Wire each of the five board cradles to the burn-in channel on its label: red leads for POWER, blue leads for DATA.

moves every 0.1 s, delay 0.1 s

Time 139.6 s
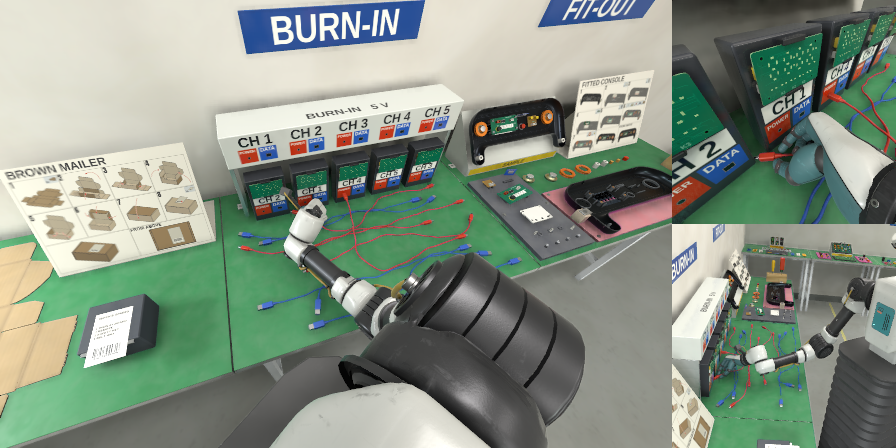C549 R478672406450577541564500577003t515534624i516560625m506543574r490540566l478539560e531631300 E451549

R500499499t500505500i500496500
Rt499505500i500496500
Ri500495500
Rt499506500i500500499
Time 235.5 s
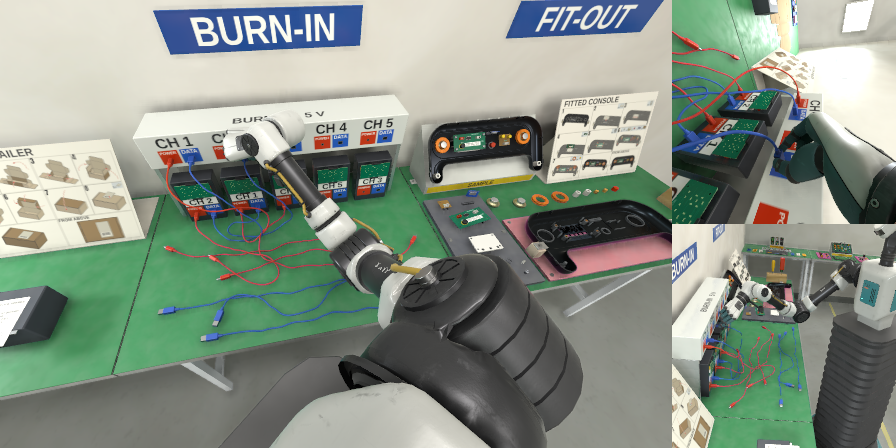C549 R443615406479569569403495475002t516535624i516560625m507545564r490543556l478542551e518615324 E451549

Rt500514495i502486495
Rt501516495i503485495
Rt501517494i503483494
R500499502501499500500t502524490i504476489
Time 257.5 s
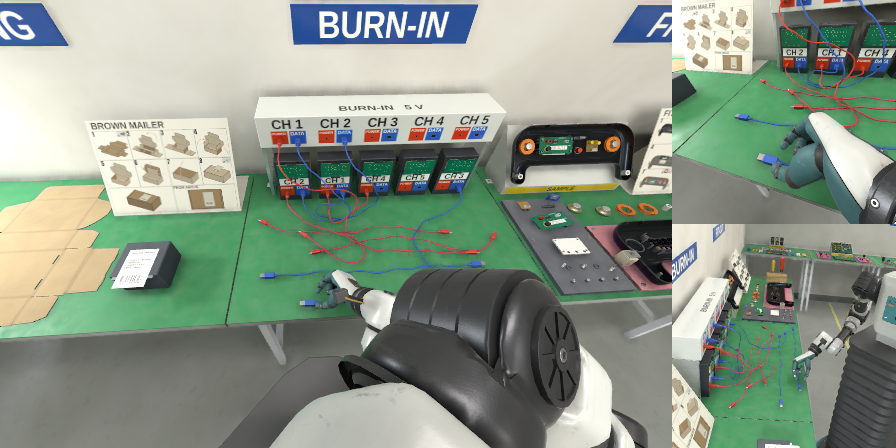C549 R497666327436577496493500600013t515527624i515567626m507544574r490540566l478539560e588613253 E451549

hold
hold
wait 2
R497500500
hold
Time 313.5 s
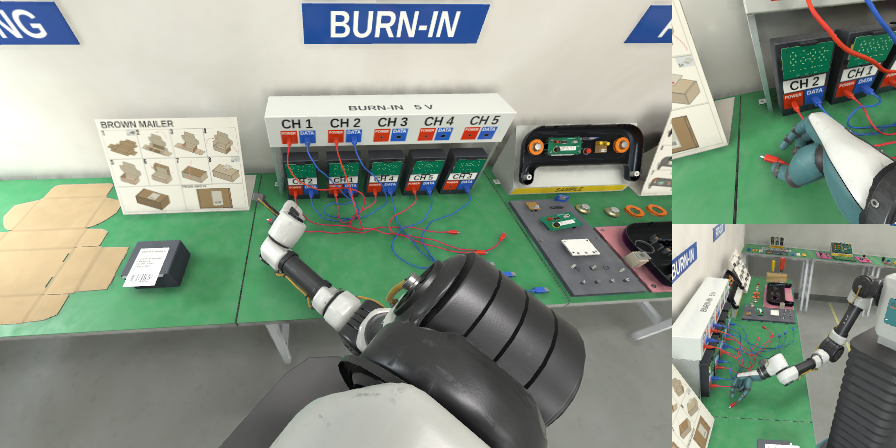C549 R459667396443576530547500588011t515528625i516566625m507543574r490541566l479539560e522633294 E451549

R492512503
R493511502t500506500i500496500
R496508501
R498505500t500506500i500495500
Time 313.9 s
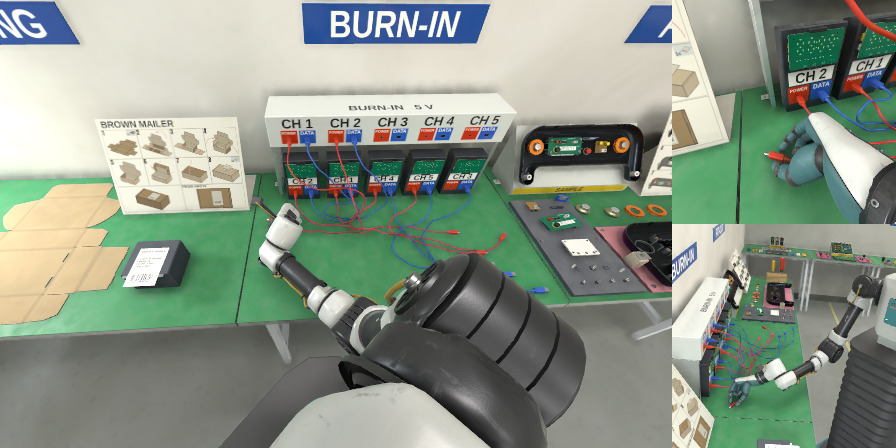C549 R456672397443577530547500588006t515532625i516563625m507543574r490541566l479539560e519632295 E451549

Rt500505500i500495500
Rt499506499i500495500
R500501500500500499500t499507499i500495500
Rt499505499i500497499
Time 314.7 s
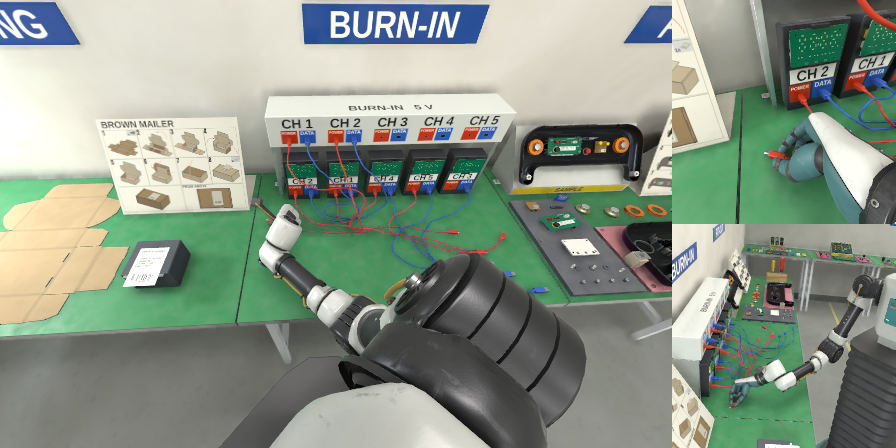C549 R456672397443577530546500589000t516536625i517557625m507543572r490541563l479539557e519632296 E451549

R500500499t500518493m500500497r500500497l501501497
R500494495m500500497r500500497
R501486490m500500497r500500497l500500498
R505472484500502500500t500513496i501488496m500500497l500500498
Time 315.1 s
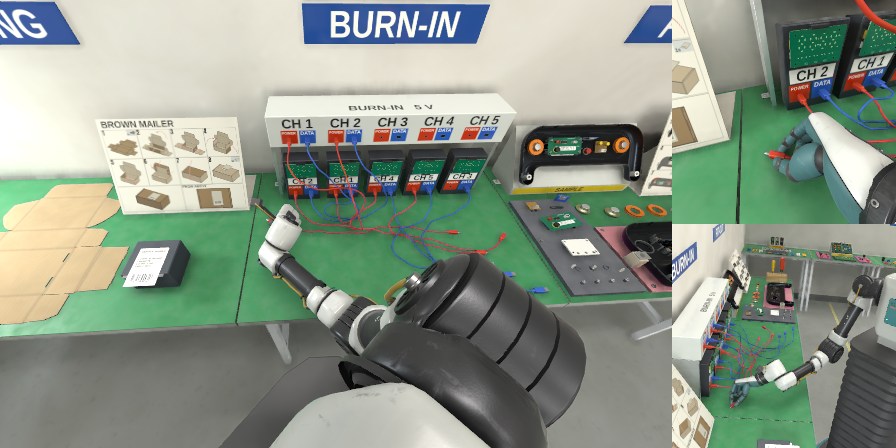C549 R456670395443577530547500589000t515537624i517558626m507544568r490541560l479540554e520633294 E451549

R510461480500504500500t501507498i500492497m500500497r500501497l500500498
R518452477500507500500t501508498i501491497m500500497l500501498
R526447476500511500500t502511497i502490497r499501498
R534446478500514500500t502513496i502488496m500501498r499501499l500501499
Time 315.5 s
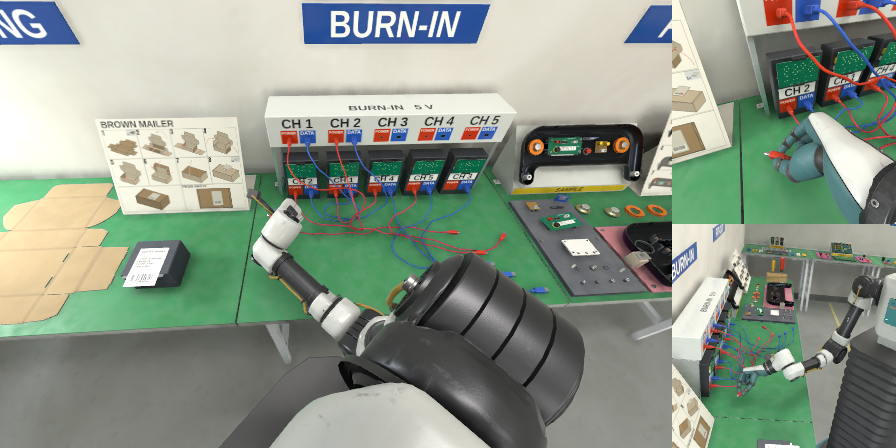C549 R463653388446577535555500584000t515536625i516558626m507544564r490541557l479540552e524635289 E451549

R539448482500515500500t502515495i502486495l500501499
R544454488500516500500t501516494i502484494r500501499
R548458493500518499500t502517493i503483493r500501499
R551465500500519499500t502517494
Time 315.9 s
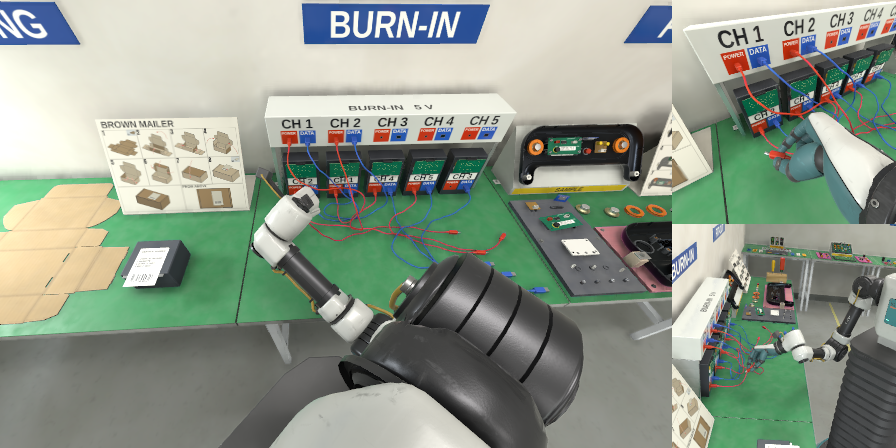C549 R480635383455577546571500570000t516537624i516558625m507545563r490543556l478541551e531635290 E451549

R553468507500520500500
R554474514500520500500
R555477519500521499500
R555478521500521499500
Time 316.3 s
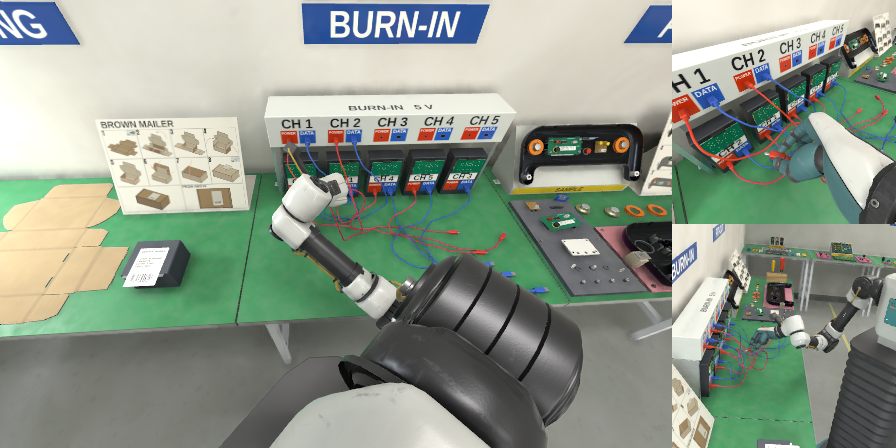C549 R501625388469577556587500549000t516536624i516558625m507545563r490543556l478541551e546629303 E451549

R554478522500520499500
R553477524500519500500
R552477526500518499500t502516494i503486494
R549479533500517499500t502517494i503485494
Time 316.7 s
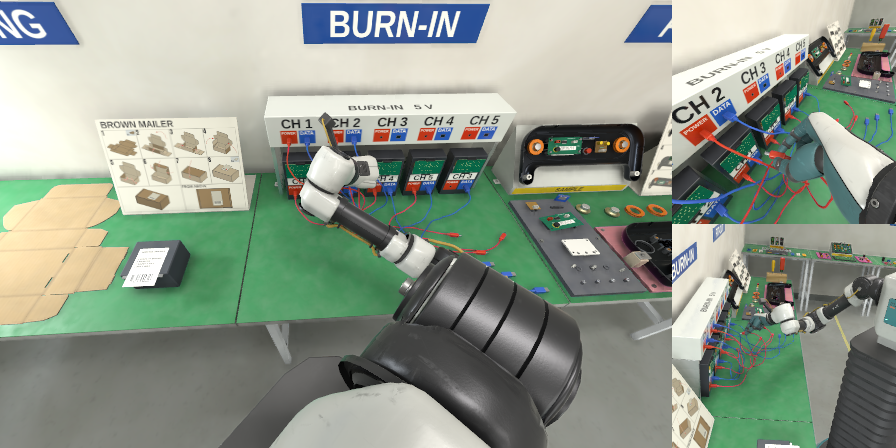C549 R523617398484576562597500524000t516536624i516558625m507545563r490543556l478541551e565611318 E451549

R545483540500516500500t502516495
R536489544500512500500t502516494i502484494
R527495544500507500500t502517494i502483494
R516501537
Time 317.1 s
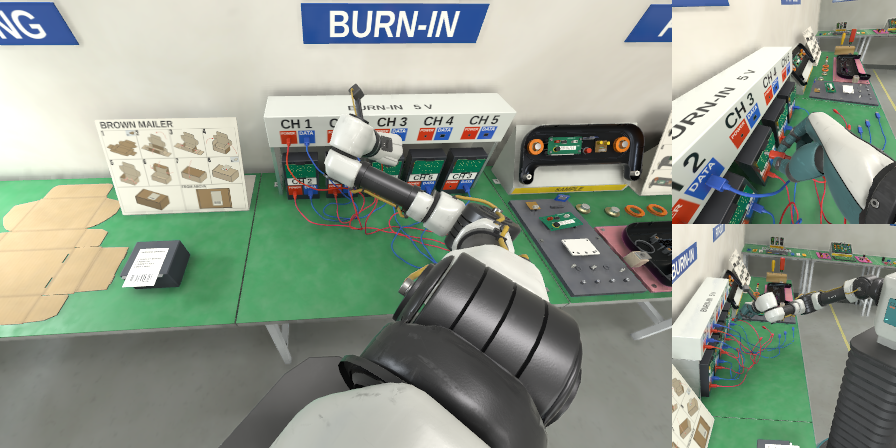C549 R539613415495577564600500507000t516537624i516558625m507545563r490543556l478541551e569598327 E451549

R508504527
R502504515
hold
Rt502512496i502487495
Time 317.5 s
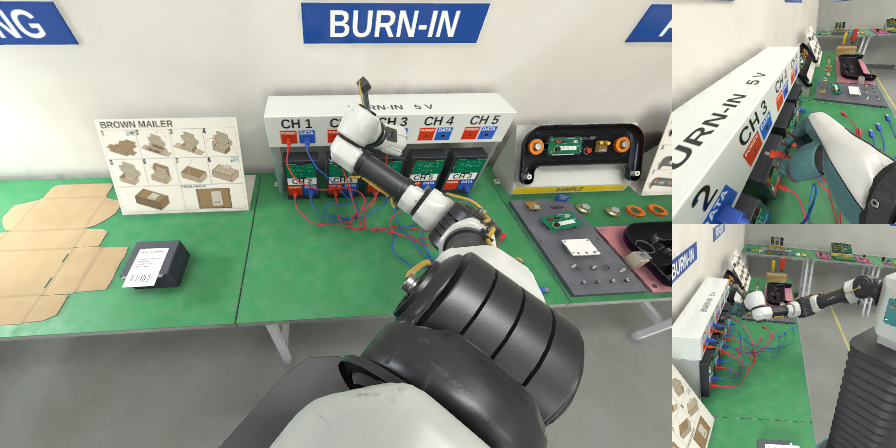C549 R542614423495577564600500507000t516537624i516558626m507545563r490543556l478541551e564600328 E451549

Rt502507498i501492497
R499498499
Rt501508498
Rr500500501
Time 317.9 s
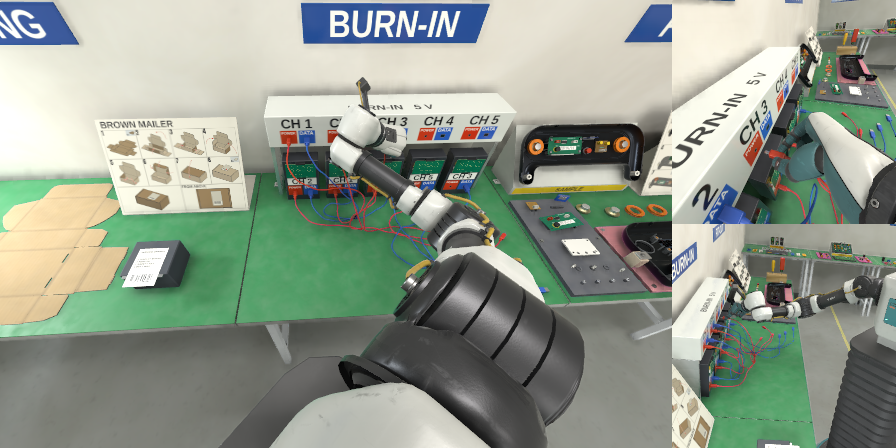C549 R541614423495577564600500507001t517536625i516558625m507545563r490543556l478541551e564600328 E451549

hold
R499498500500501500500
R498498503499501500500
R498499506498501500500
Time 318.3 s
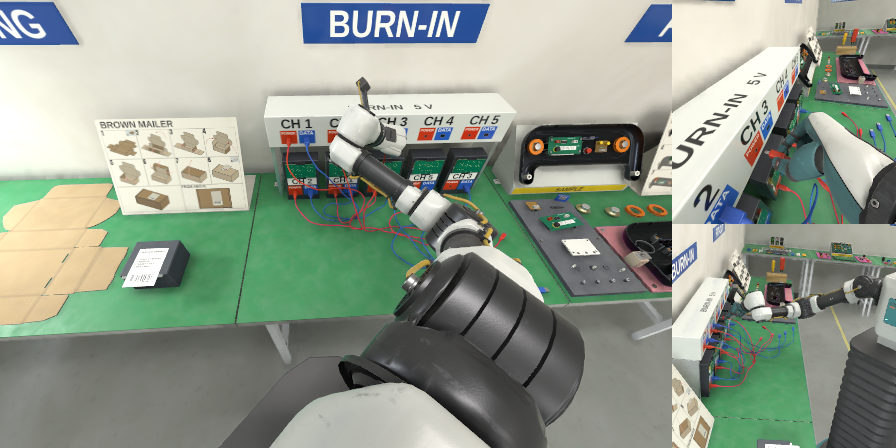C549 R541614424496577564600500506001t517536625i516558625m507545563r490543557l478541551e562601329 E451549

R498499508
R498498507
R498498506
R499498506501501500500
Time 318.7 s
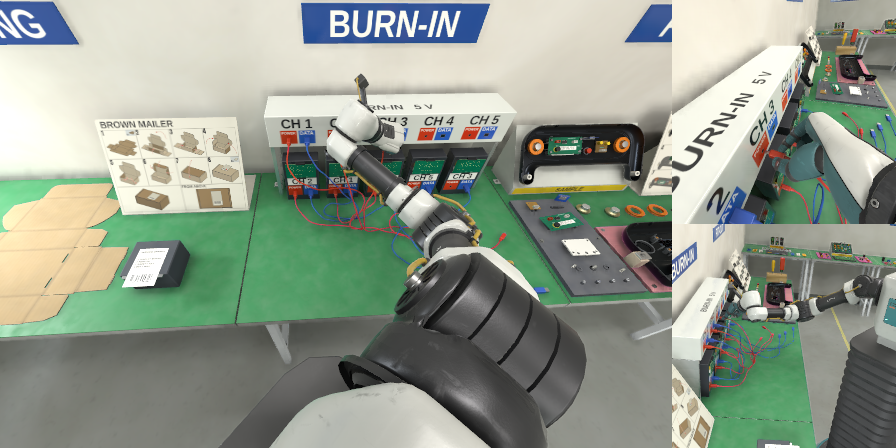C549 R541615427496578563600500506001t517536625i516558625m507545563r490543557l478541551e557603330 E451549

R499498506501504500500
R498498505500504500500
R498498504500503499500t501510497i501491497
Rt502512496i501489496r500500499
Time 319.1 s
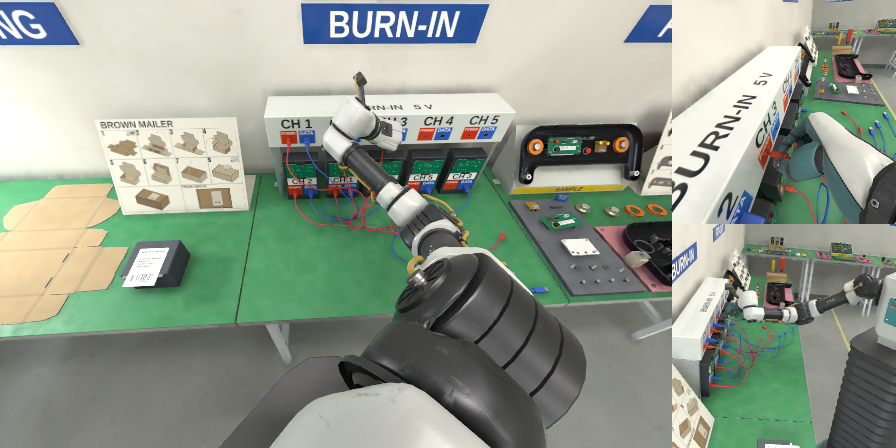C549 R540614429499578563600500502000t515536625i516558625m507545563r490543557l478541551e551604332 E451549

Rt503513496i502487496
Rt504514495i503485495
Rt504516494i503483494
Rt504518493i503481492
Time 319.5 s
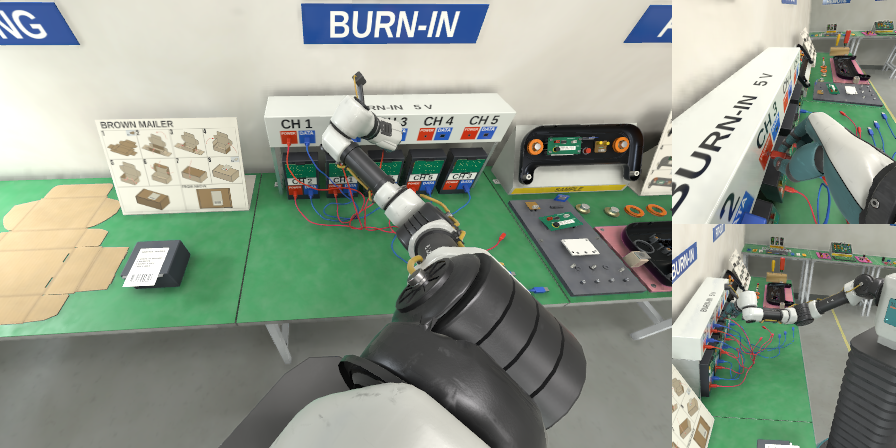C549 R540614429500578563600499501000t515537624i516559625m507545563r490543556l478541551e550604332 E451549

R498499503501502501500t505524489i505475488
R498499505501504501500t505525489i505474488
R497499506500505500500
R495500508
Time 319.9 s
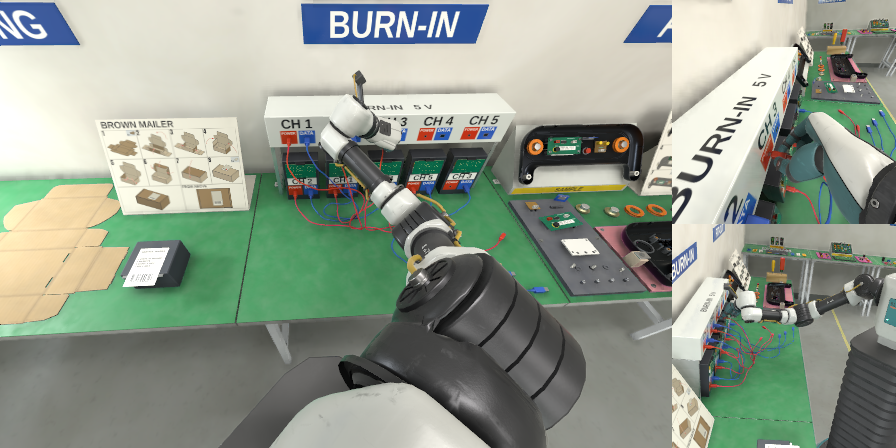C549 R540614430502578563600500497000t514537624i516558625m507545563r490543556l478541551e547604333 E451549

R495500509t506525489
R495500510501500500500
R496501510t504525489
R496502511
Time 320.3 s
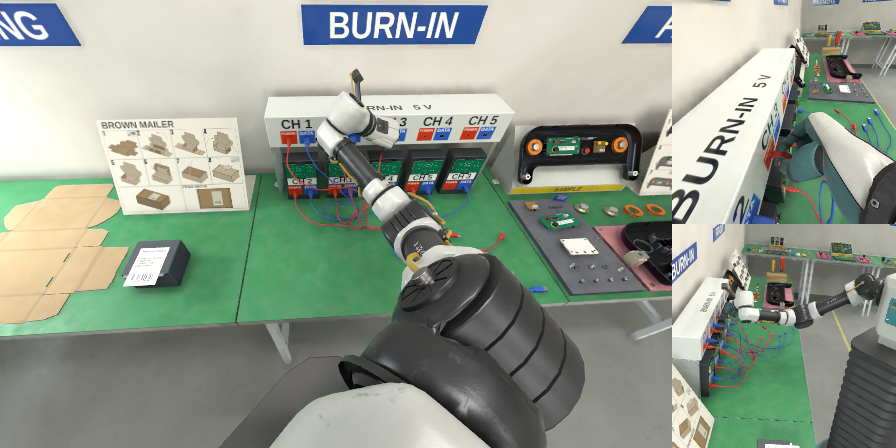C549 R540613432504578563600499494000t513539623i516559625m507545563r490543556l478541551e542604335 E451549

hold
hold
hold
hold
R496503509t509527488i506470485
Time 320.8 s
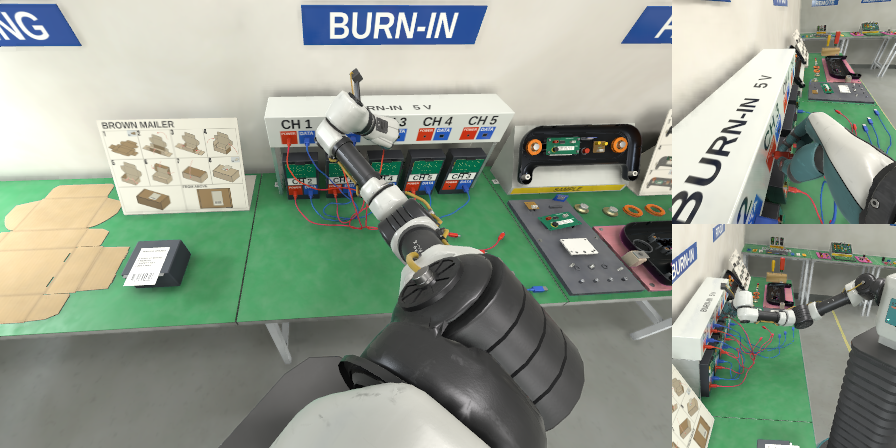C549 R540614433505578563600499494000t510540623i516560625m507545563r490543556l478541551e541604336 E451549

R496504509i506469485
R496504508t509527487
hold
R496503506
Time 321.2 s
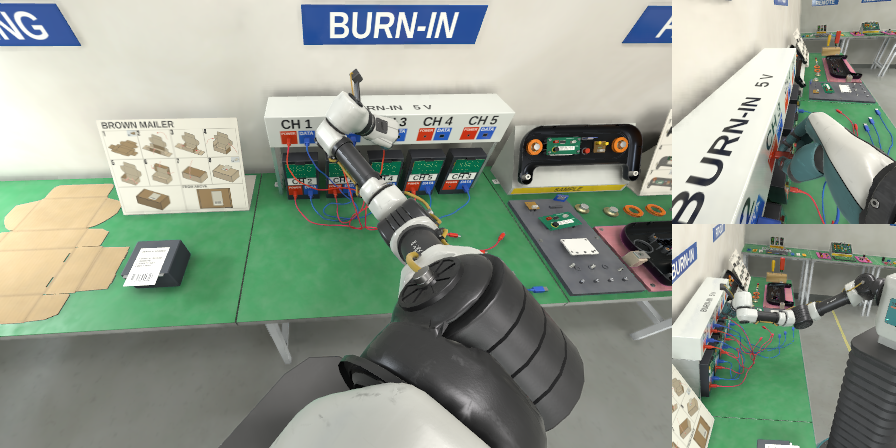C549 R540614433504578563600499494000t509540622i516560626m507545563r490543556l478541551e541604335 E451549

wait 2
R496503504t505514495i503483494
R497503502t499500500i500499500
R498503500t500498500i500502500
R499502497t500496500i500503500
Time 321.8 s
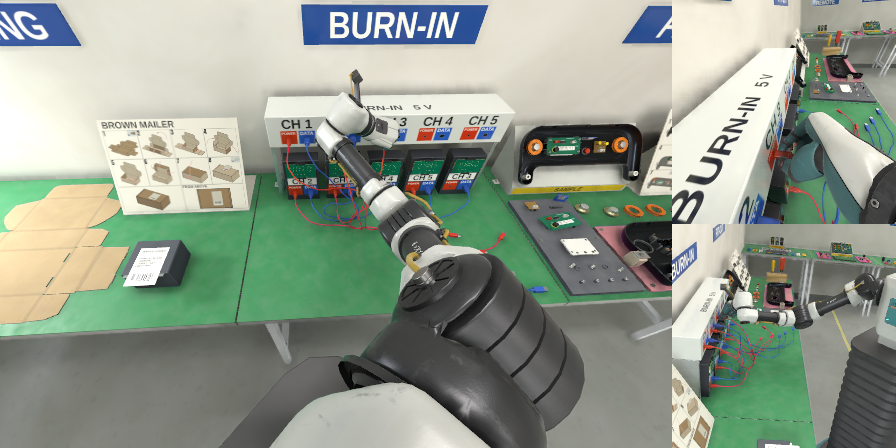C549 R540614433504577563600499495000t509540623i515562626m507545563r490543556l478541551e542604334 E451549

R499499492t502491500i500504499m500500502r500499502l500499501
R499493485t504491501i500504499m500499505r500497503l500498505
R496487476t504493501m500499504r500498506
R491484468499499500500t504497501i499500500m500499507r500499504
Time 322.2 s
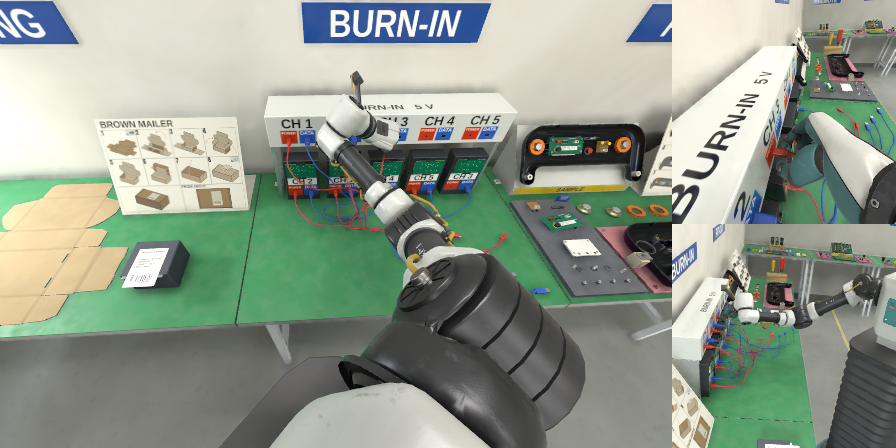C549 R540614428503578563600500495009t512531623i515567625m507544567r490540559l478540554e548605331 E451549

R478485466496496497500i499498500m499500506l501500502
R466488468493492494500i500498500r500500502
R457492470490488491500i500498500m500500502r500500502l500500502
R456495472488486489500m500500502r500500502l500500502
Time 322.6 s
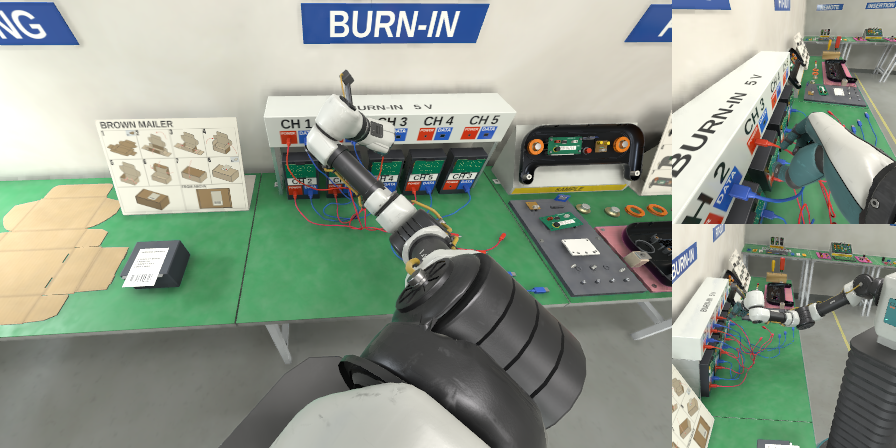C549 R530610416503581559600494503011t515529624i515566625m506543573r490540563l479539557e542610329 E451549

R457498473487484488500i500499500r500500502
R459500474487484488500r500500502l501500502
R462504476487483487500
R465508479487483487500
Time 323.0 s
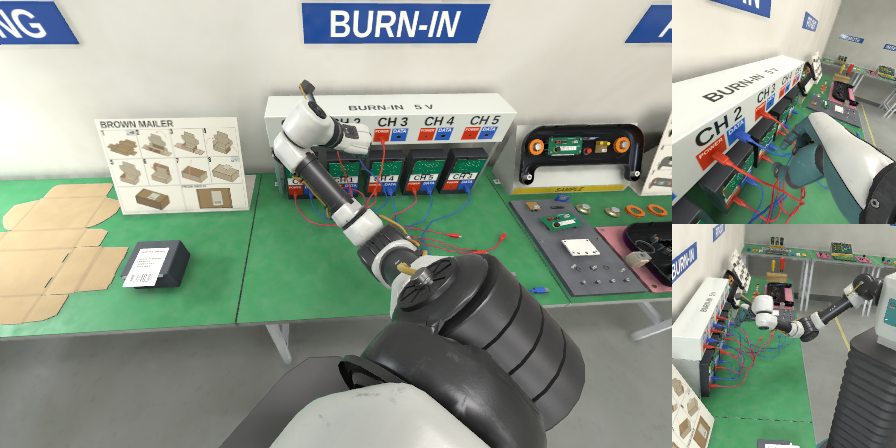C549 R514610405506589544595481526010t515529624i515566625m506543574r490540565l479539559e526616323 E451549

R470512482487483486500
R474513484486483486500
R479515485486483486500
R483515486486483486500
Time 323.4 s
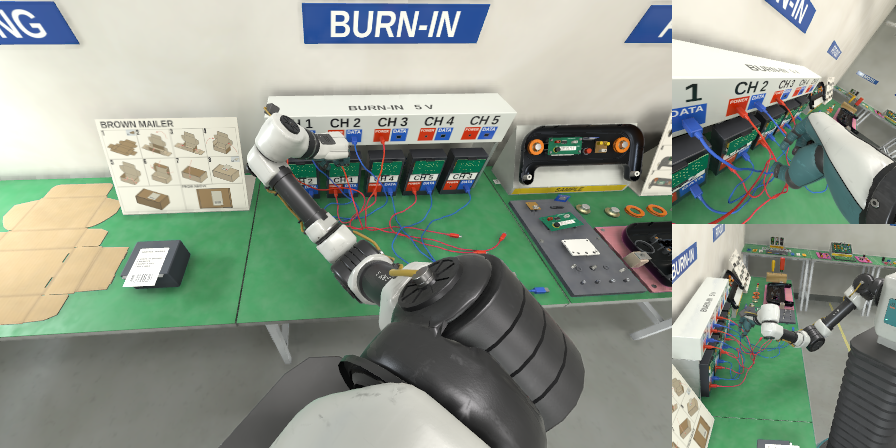C549 R502615398515594529581471551010t515529624i515566625m506543574r490540566l479539560e516620317 E451549

R489515486486483486500
R494515486486483486500
R498516486486483486500
R501517485486483485500
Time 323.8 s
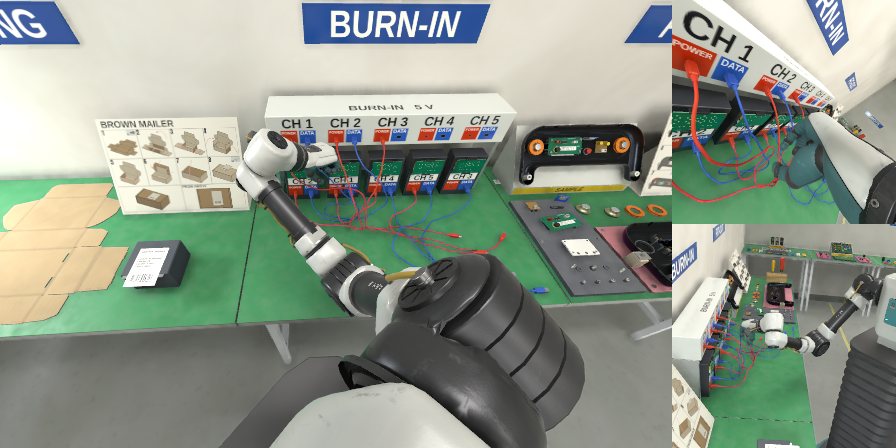C549 R499622392528595516560469574010t515529624i515566625m506543574r490540566l479539560e515623312 E451549

R504517485486483485500
R505518485486484485500
R504520485486484485500
R502520484487484485500
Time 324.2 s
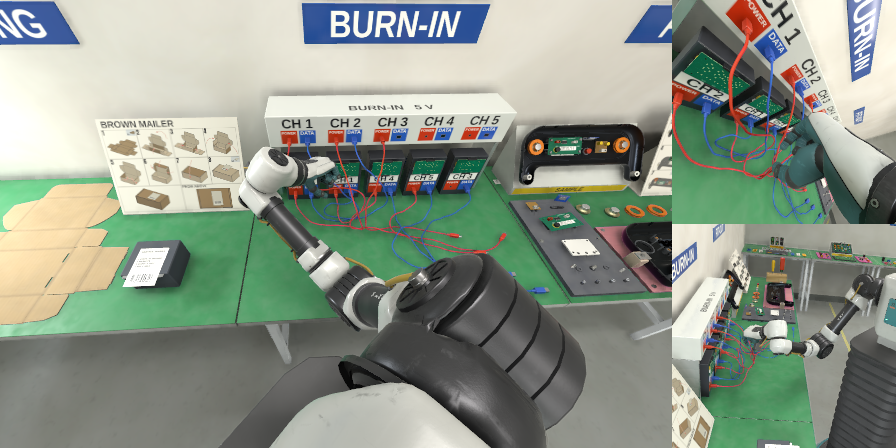C549 R501629387545589506535476590010t515529624i515566625m506543574r490540566l479539560e517627306 E451549

R498520484488486486500
R494518485489488488500
R491515488491491491500
R491512491494493493500
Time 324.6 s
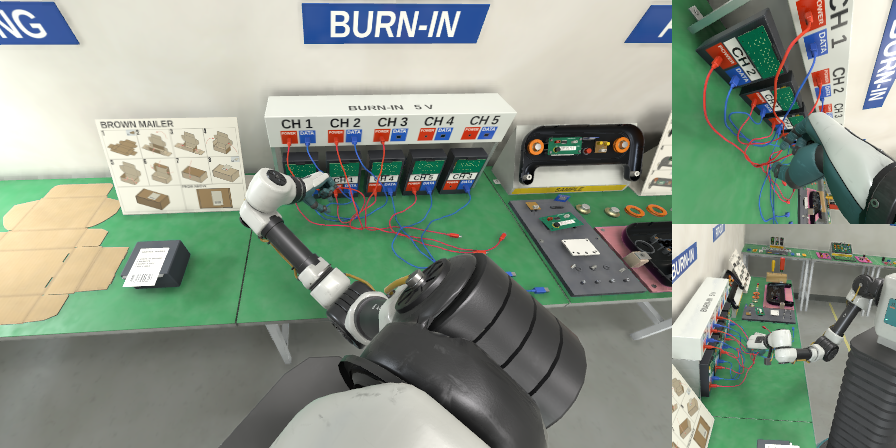C549 R500637381560580502514487598010t515529624i515566625m506543574r490540566l479539560e516630300 E451549

hold
R498501497
hold
hold
hold
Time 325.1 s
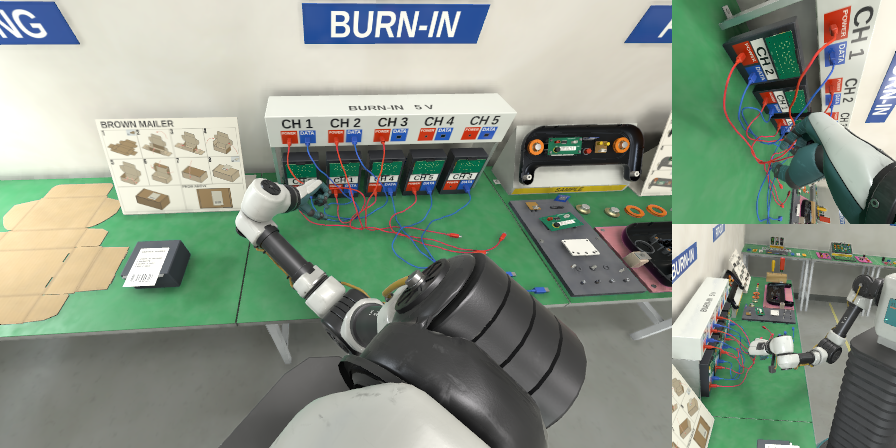C549 R499640380564577502509490599010t515529624i515566625m506543574r490540566l479539560e515630298 E451549

hold
B498498498
B495493495
B492487492
B489482489
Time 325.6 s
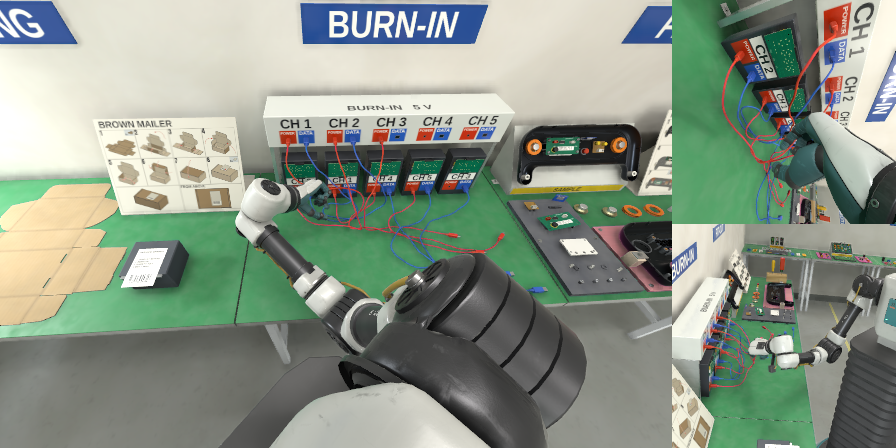C549 R499640380564577502509490599010t515529624i515566625m506543574r490540566l479539560e518630299 E451549

B486477486
B482472483
B480469481
B478467479
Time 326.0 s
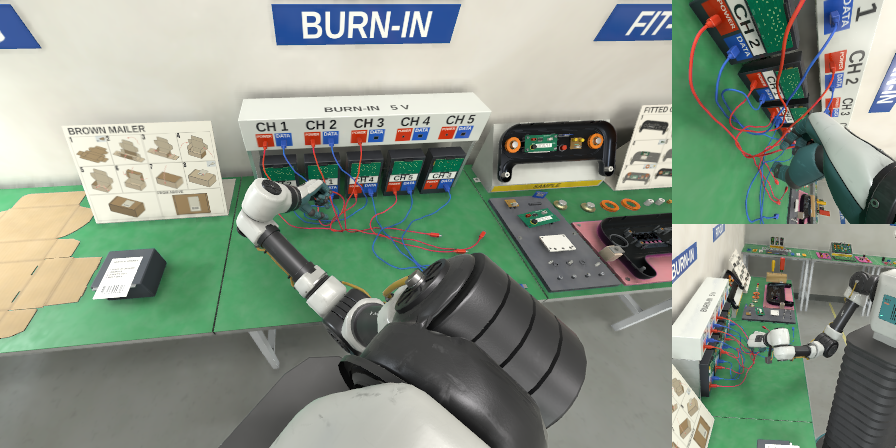C549 R499640380564577502509490599010t515529624i515566625m506543574r490540566l479539560e518630299 E451549

R499498498 B476464477
B475462477
B475461476
B474461475
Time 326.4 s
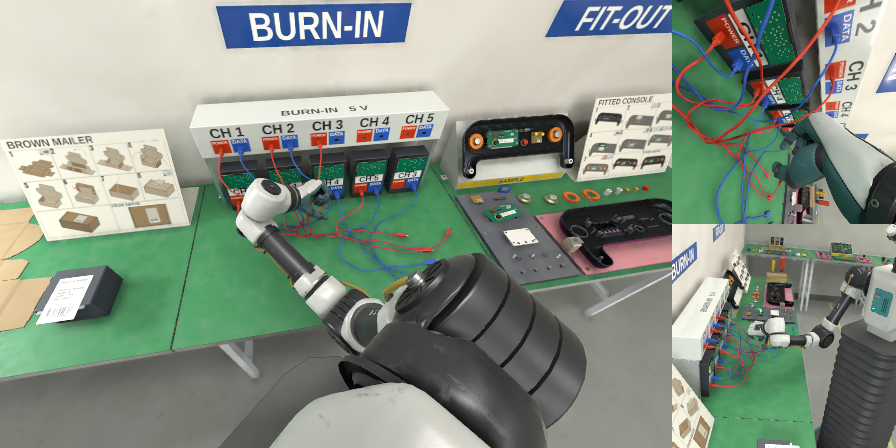C549 R499640380564577502509490599010t515529624i515566625m506543574r490540566l479539560e518630299 E451549

B474461475
B475461476
B476463477
B477466479
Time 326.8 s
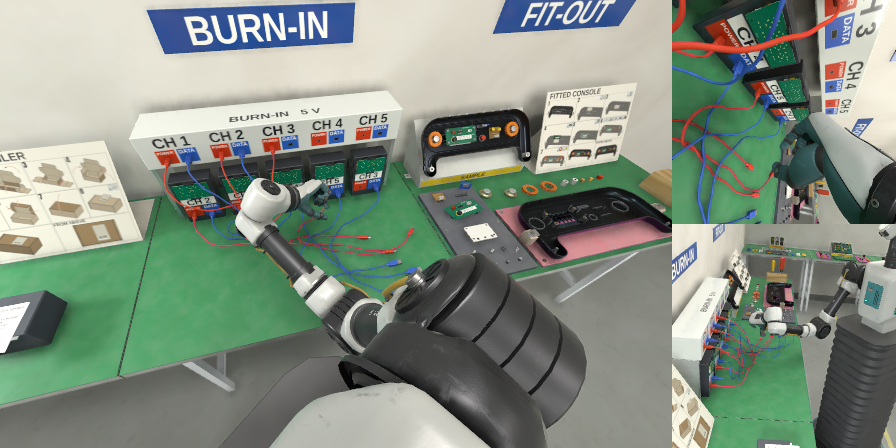C549 R499640380563577502509490599010t515529624i515566625m506543574r490540566l479539560e517630299 E451549

B479468480
B482472482
B485477485
B488481488
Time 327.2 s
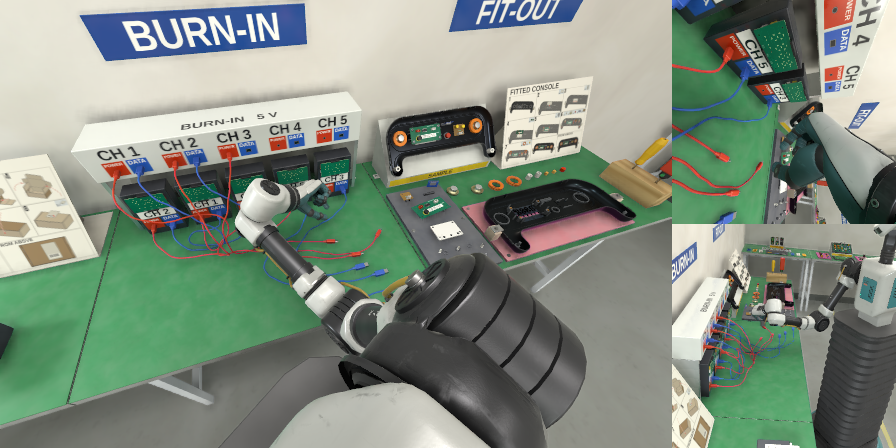C549 R498640379563577502509490599010t515529624i515566625m506543574r490540566l479539560e516630298 E451549

B491486491
B494491494
B497496498
hold
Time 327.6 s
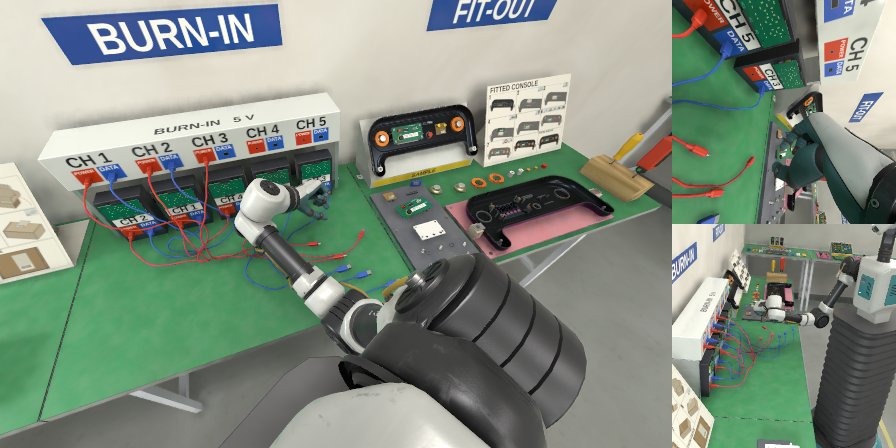C549 R498640379563577502509490599010t515529624i515566625m506543574r490540566l479539560e514630298 E451549

hold
hold
hold
hold
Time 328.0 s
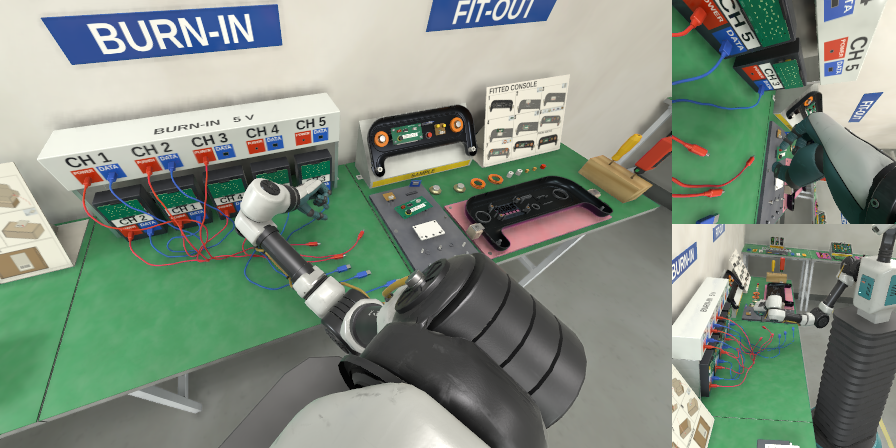C549 R499640380564577502509490599010t515529624i515566625m506543574r490540566l479539560e515630298 E451549

hold
hold
hold
R489503496499498499500
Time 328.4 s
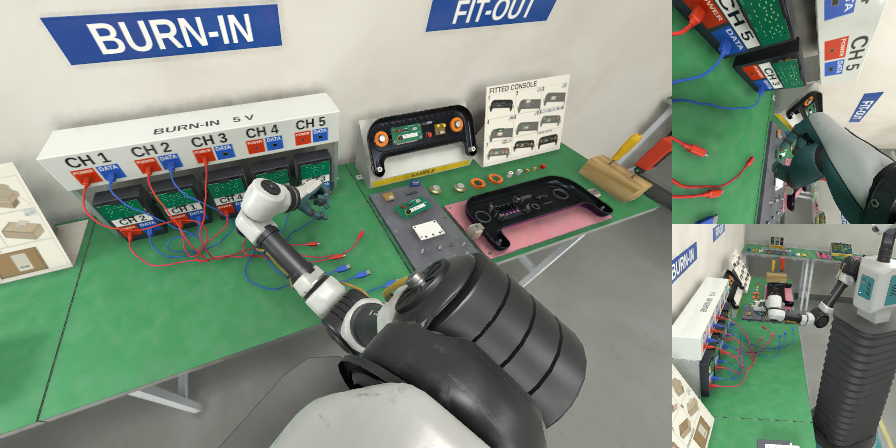C549 R499640380564577502509490599010t515529624i515566625m506543574r490540566l479539560e515630298 E451549

R478510493498496497500
R467521489496494495500
R462531488495492494500
R466539489494491494500
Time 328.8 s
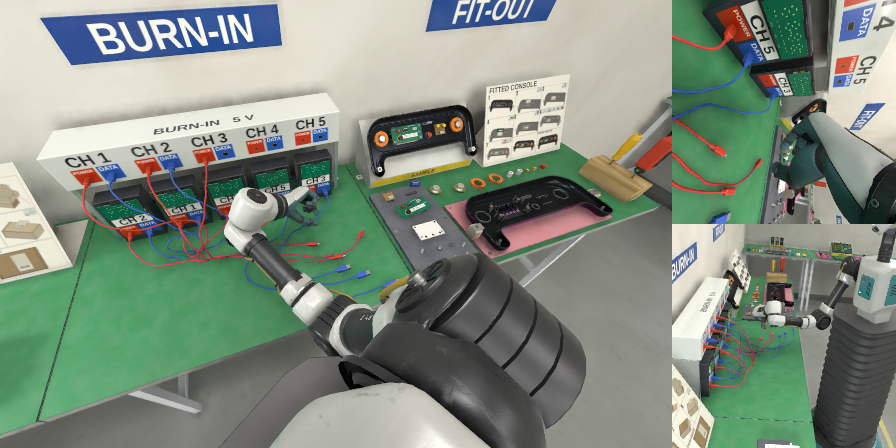C549 R488648377568573503501494600010t515529624i515566625m506543574r490540566l479539560e506630293 E451549

R476541491495492494500
R487536494497494496500
R494526497
R499514499499499500500
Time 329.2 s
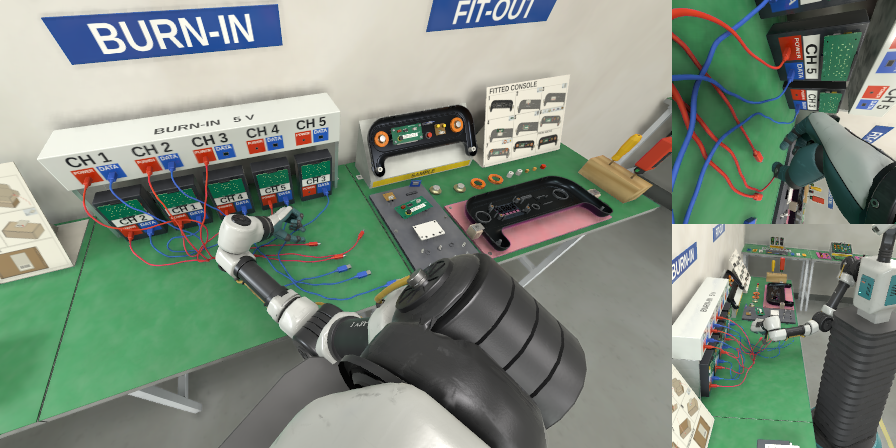C549 R481662374572569505493500600010t515529624i515566625m506543574r490540566l479539560e503629290 E451549

hold
hold
hold
R504502499
R508506500
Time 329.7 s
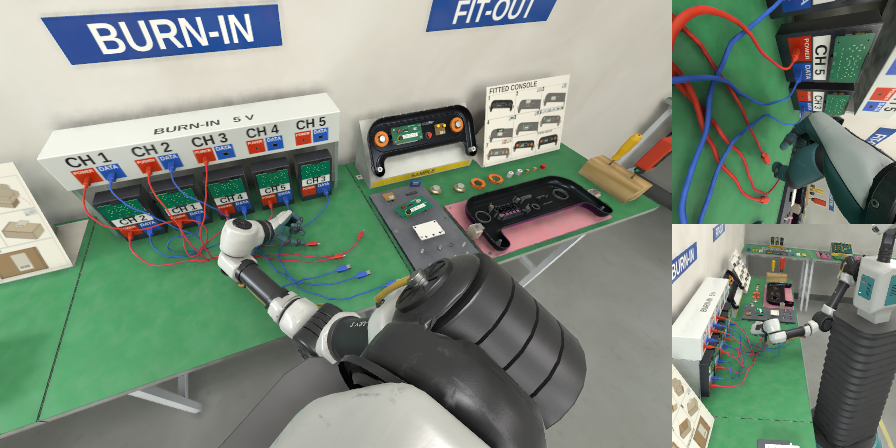C549 R481664375572569505493500600010t515529624i515566625m506543574r490540566l479539560e503629290 E451549

R511510500501501501500
R512512500
R511512500
R509511499t500503500i500495500
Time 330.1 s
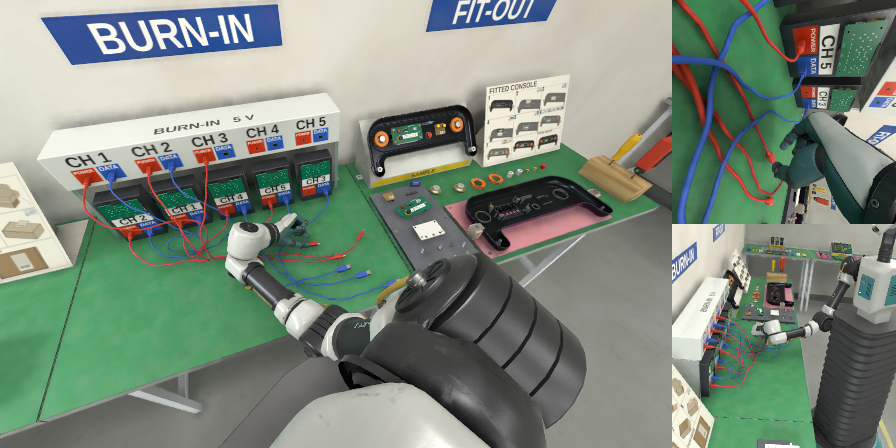C549 R485668375571570505494500600010t515529624i515566625m506543574r490540566l479539560e507631290 E451549

R505508499
R503506499t500503500i500495500
Rt500503500i500495500
Ri500495500
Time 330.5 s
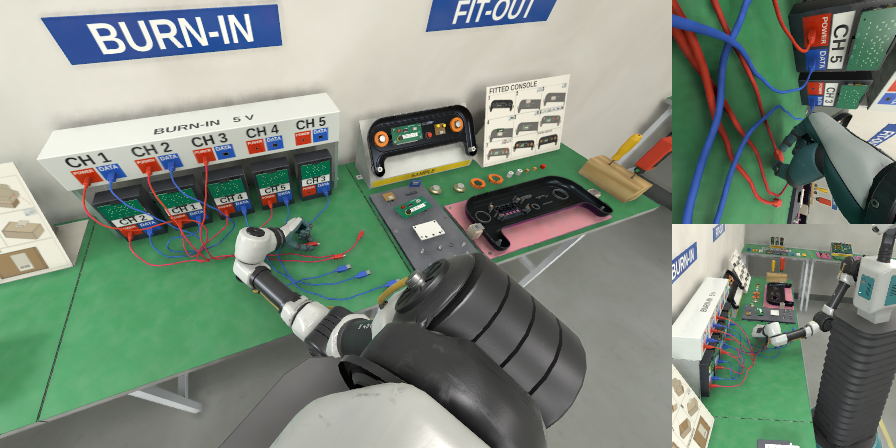C549 R487672375571570505494499600005t515532624i515560626m506543574r490540566l479539560e508631290 E451549

Rt500503501i501494500
Rt500503500i501493499
Rt500501500i501496499
Rt501506498i502490497m500500499r500500499l500500499
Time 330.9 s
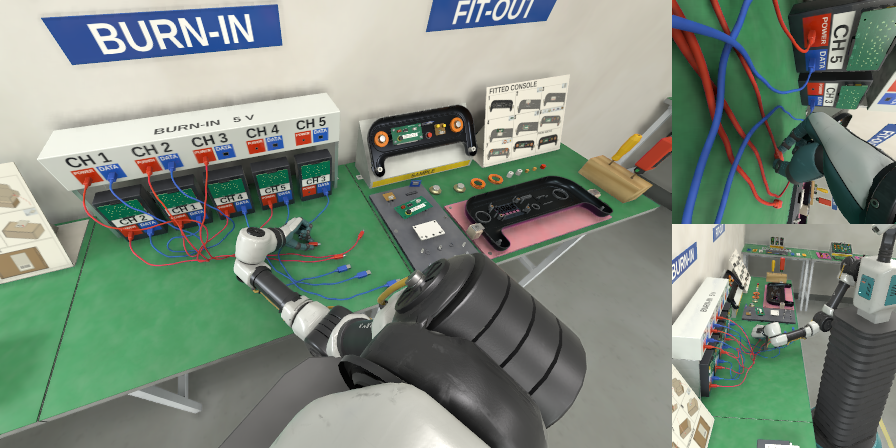C549 R487672375571570505494499600002t515534625i516558627m506543574r490540566l479539560e508631290 E451549

Rt502513495i503484494m500500497r500500497l500500497
R501496497t502517494i504480492
R501489497499498500500m500500497r500500497l501500497
R500482497499493500500i502480492m500500497r500500497
